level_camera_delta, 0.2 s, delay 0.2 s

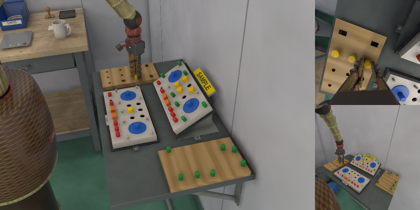R -135 803 1343, -1 100 -1, 58 0 -81, 22. Base. Camera 848, -3 60 80, 100 4 0

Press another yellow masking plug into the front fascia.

R502462468500491500478 B500500500
